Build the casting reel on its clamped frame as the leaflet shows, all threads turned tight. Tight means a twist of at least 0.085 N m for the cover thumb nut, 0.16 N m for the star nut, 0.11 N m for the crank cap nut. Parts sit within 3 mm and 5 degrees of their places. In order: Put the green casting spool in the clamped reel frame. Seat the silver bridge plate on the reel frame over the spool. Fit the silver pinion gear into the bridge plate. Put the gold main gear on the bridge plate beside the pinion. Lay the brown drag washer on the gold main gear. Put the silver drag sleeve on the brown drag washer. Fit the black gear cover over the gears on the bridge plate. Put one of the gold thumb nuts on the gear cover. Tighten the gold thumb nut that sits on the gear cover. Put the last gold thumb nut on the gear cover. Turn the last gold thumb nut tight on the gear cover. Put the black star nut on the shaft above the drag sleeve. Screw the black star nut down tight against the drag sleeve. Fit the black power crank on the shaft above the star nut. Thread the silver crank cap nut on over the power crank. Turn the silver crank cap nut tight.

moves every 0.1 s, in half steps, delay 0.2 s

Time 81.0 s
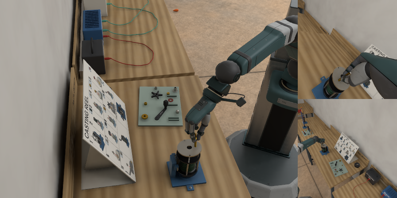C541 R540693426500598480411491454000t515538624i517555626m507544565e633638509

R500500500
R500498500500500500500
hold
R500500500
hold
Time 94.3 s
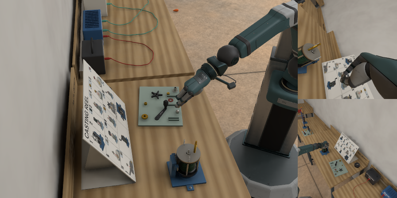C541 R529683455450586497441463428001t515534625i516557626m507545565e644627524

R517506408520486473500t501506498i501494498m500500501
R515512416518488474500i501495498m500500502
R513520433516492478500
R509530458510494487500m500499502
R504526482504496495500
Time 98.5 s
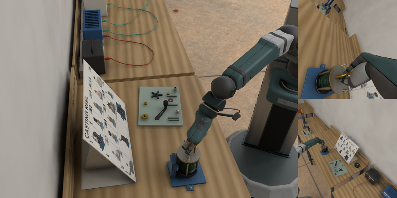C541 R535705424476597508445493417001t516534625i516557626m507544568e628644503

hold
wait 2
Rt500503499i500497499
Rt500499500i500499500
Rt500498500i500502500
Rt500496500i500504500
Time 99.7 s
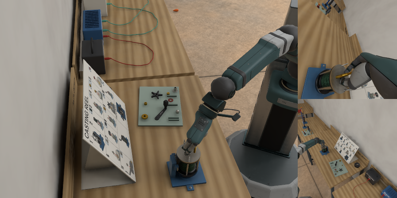C541 R535705424476597508445493417008t516530625i515562626m507544569e628644503

R502460499m499500502
R499434506500500503500m500500502
R494414512496502505500m500500502
R485422531491504512500m500500502
R475452553484508522500m500500502
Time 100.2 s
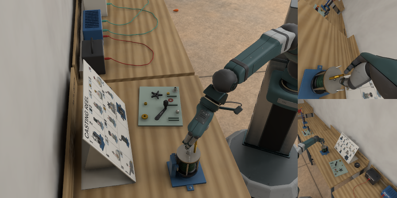C541 R535695425475597507445492417007t516531625i516563626m506544572e629643504

R464478576481510529500
R458494588483512530500
R453506595485514526500
R450512597490516520500
R447518597497516512500
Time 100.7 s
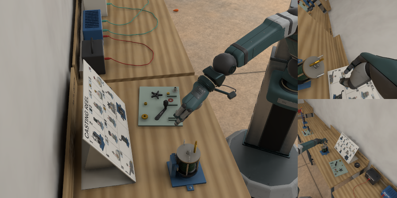C541 R526686442454589497442468425007t516531625i516563626m506543574e636633515

R445524598502516506500
R446532595505516496500
R446538592510516487500
R447542589513514480500
R447550587514514475500
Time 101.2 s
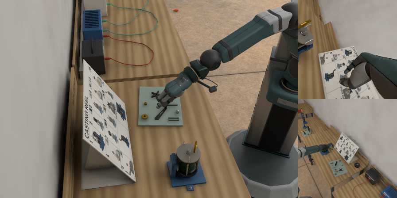C541 R512692467450586503434464434007t516531625i516563626m506543574e634632523

R450560580515512469500
R454572572513510468500
R464580559511508472500
R474588542507506480500
R485582526505504486500
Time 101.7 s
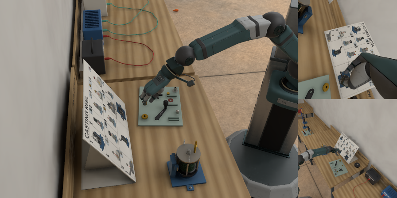C541 R500709489475595519421491440007t516531625i516563626m506543574e619642524

R492566513
R498540504
R501516502
R500502500
hold
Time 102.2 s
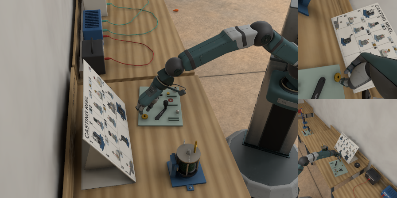C541 R497726494484596523419500442007t516531625i516563626m506543574e609652524

hold
hold
Rt499490500i499510500
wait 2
Ri500503499
hold
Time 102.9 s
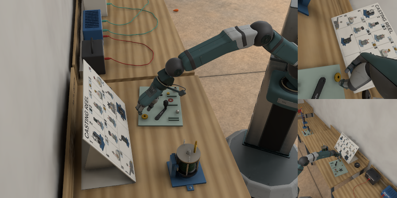C541 R497726494483596523419500442017t515524625i515569626m506544574e609652524

Rt501500500
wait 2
R500500500501498502500
R502504499505492506500
R504506499510484510500
R504508499514480515500
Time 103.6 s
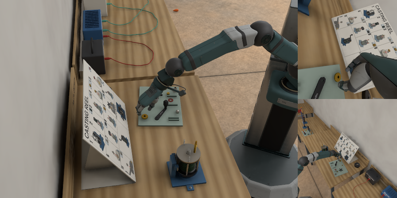C541 R497726494482596523420499440022t515521625i515572625m506544574e610651524

R504510499516478518500
R506512498518476517500
R506510498518478517500
R504510499518478517500
R504508499516482515500
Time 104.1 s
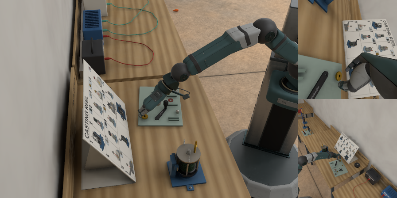C541 R498728494463588531433498426022t515521625i515572625m506544574e612648524

R503506498511488512500
R502504499506492508500
hold
R502506499
R500512500
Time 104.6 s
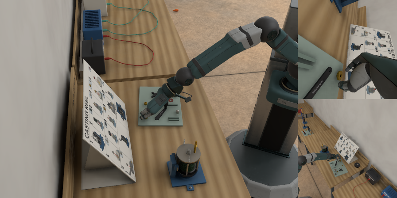C541 R498730494450579534443500418022t515521625i515572625m506544574e614647524

R500516500
R500516500
R500512500
R500506500
R500502500
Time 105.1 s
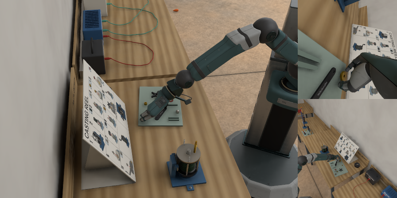C541 R498733493450579534443500418022t515521625i515572625m506544574e613648524

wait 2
Rt500506500i500496500
hold
Rt500506500i500496500
Rt500505500i500496500
Rt500505500i500496500
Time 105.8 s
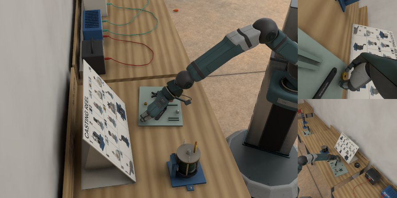C541 R498734493450579534443500418016t515526625i515569625m506544574e613648523

Rt501501499i500501500
Rt501504498i500497499m500500499
Rt501508498i501492498m500500497
R500490500t501506499i501493499
R500472500t500503500i500496500m500500497
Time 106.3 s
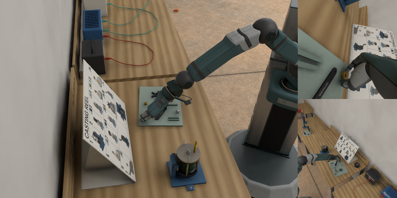C541 R498734493450579534443500418012t515529624i515568625m506544574e613648523

R502446496i500497499m500500497
R507420490499498506500i500497499m500500497
R517408480497496512500
R528406467494494519500
R534410452491492524500
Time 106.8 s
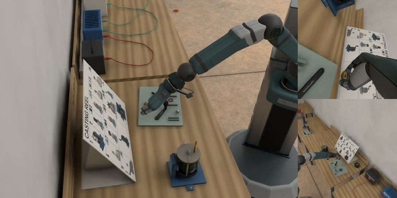C541 R499720492447578533444497417012t515528625i515568625m507544569e617644524

R542418442489490528500
R548430434489488528500
R552438426490486527500
R553446421491484522500
R555454417494484515500
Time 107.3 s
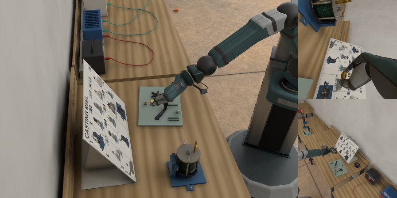C541 R508699479429567522454479414012t515528625i515568625m507544568e631633525

R557460413496484508500
R558466410498482501500
R558470410504482492500
R557476408511482484500
R557482408516482478500
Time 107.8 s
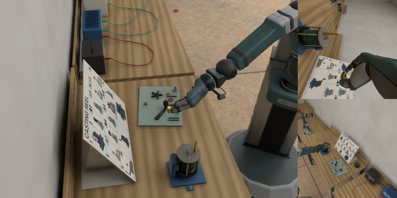C541 R524686453420559506472471409012t515528625i515568625m507544568e641628522

R553490413518484474500t500505499i501495499m500500499
R546500421520486473500m500501498
R540508430521488475500t500506498i501494499m500500497
R532522446517490480500t500507498i501493498m500500497
R521534467510494487500t499504499i500496499m500500498
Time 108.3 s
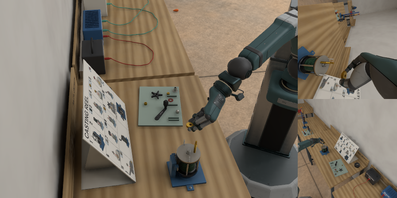C541 R537684431434575506482491402012t515528625i516567625m507544567e642630515

R510530483505498494500t499502499i500497499m500501500
Rm500500502
hold
R502500499500500500500m500499502
hold
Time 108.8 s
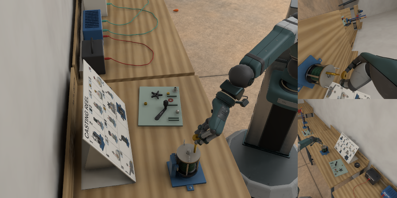C541 R541690425440580509485500401013t514528624i515567625m507544566e638634509

R500500500
hold
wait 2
R500506503497500502500
R501512504494500505500
R501518504495500504500
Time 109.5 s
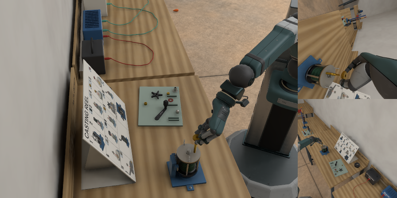C541 R541690425440580509485500401012t514528624i515567625m507543567e638634509

R500522503
R500524500t501503500m500500501
R500524500500500500500
R500526500
R500530500
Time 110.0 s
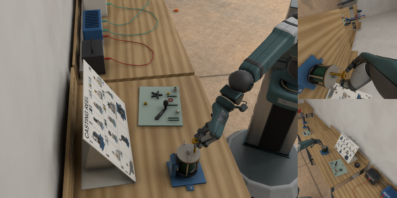C541 R541695425438578507485497401013t514528624i515567625m507543568e639634510

R500536500
R500538500
R501532502
R501522502
R500510500
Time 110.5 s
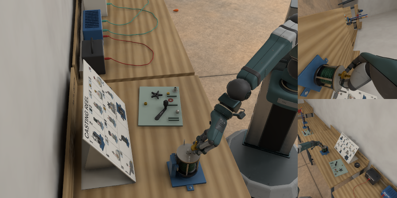C541 R541705426438578507485497401012t515528624i515567625m507543568e637635508

R500504500
hold
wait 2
Rt500502500i500499500
Rt501500500i500499500
Rt500498500i500502500
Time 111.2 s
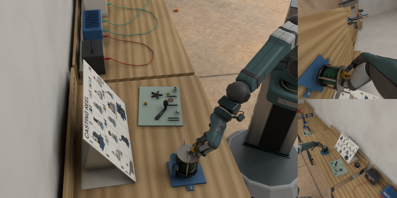C541 R541707426438578507485497401012t515528624i515568625m507543568e637636508

Ri500502500
Rt500498500
Ri500500499
R500492500i500498500
R500476500
R500460500t500498500i500500501m500500502
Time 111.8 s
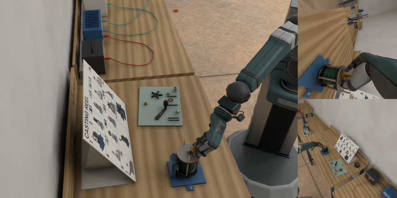C541 R541707426438578507485497401016t515526624i515570625m507543568e637636508

R500448500i500501500
R500446500m500501503
R500450500i500501500m500501503
R500466500m500500502
R500484500m500500502
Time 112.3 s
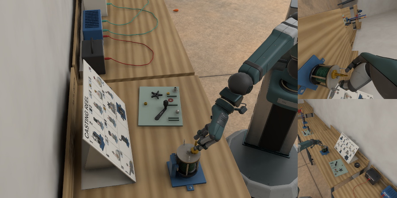C541 R541697426438578507485497401017t515524624i515569625m507543570e639634509

R500496500m500500502
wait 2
Rt501498500i500502500
Rt500491502i499511502
Rt500479502i499523502
Rt500471499i500526499
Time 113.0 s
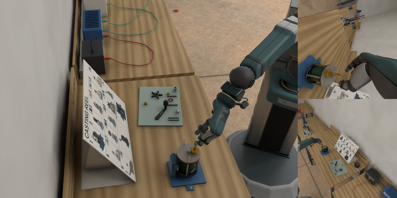C541 R542691426438578507485497401019t515523624i515571625m507544574e639633510

Rt501474497i501523496
hold
Rt500492498
hold
hold
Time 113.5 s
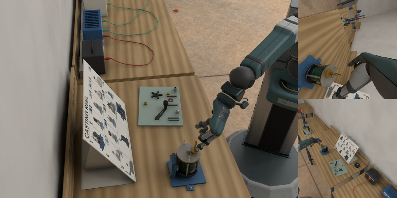C541 R542691426438578507485497401066t515490624i515600625m507544574e639633510

R500476503498500501500t500511501i500489500
R499452508497502502500
R497452530486508505500t500513500i500489498
R493468550476516508500t500510496i500489487
R492482566473518510500t500511490i501488483
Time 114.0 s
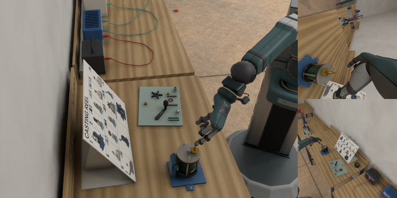C541 R541685427437578506484494402054t515498624i515591625m507544574e640632511

R491492572473520510500t501512484i501490486
R490500574472520509500t501510486i501491493
R487504580470520507500t501511491i500497498
R486506585472522506500t499503497i500495500
R484508589474522502500t500505499
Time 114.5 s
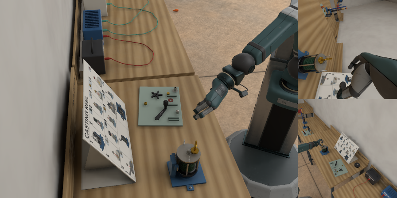C541 R539682445431572498468467411028t517516608i516574608m507544574e649625523

R483514595476524498500t499500499i500498499
R482518600475526493500t500503500i500499500
R482520600479526488500t500499500i500498499
R481522599482526483500t501502500i501496499m500500497
R480524594485526479500t501500500i500499500m500500501
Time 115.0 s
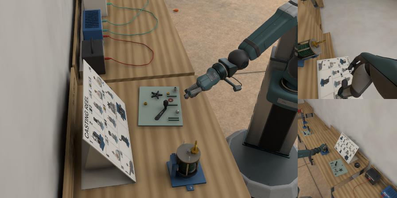C541 R535685469431573495450448431021t516521606i517571608m507544574e654622531

R481528589488524477500t501502500i500502501
R484528582489524476500t500501500
R484528576491522474500
R484530572494522472500
R483534568493522470500
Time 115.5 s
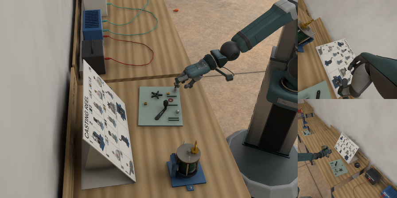C541 R532693492447585499426453452019t517523606i517571608m507544575e654622535

R485536564493522470500
R486536562496520471500
R486542558496520471500
R484548556496520471500
R486558555496520471500
